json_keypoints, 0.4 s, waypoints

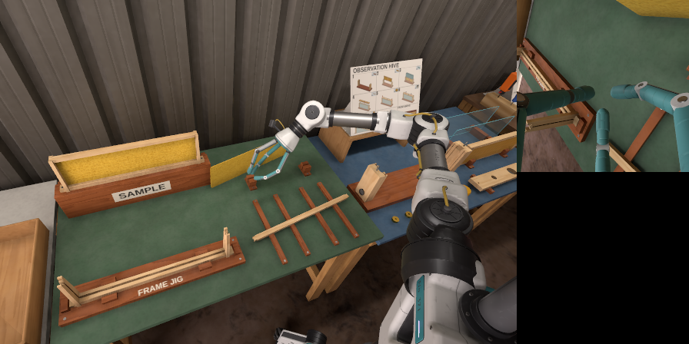R 542 -373 163, 45 57 -69, -57 -42 -71, 21, tips 0 -17 199, 15 8 200, -15 9 199. Base. Camera 319 279 901, 21 -66 -73, -92 -39 9
{"arm": {"points": [488.9, -440.9, 246.5, 554.2, -364.2, 178.1, 530.7, -381.5, 148.7], "thumb": [0.0, -17.2, 199.4], "index": [14.8, 8.3, 199.8], "middle": [-14.8, 8.7, 199.4]}, "base": [0.0, 0.0, 0.000]}

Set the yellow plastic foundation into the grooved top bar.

{"arm": {"points": [515.5, -506.3, 264.2, 581.3, -439.8, 186.0, 544.3, -439.6, 166.4], "thumb": [0.0, -17.2, 199.7], "index": [15.2, 8.6, 199.4], "middle": [-15.2, 8.8, 199.3]}, "base": [-0.1, -0.1, 0.000]}
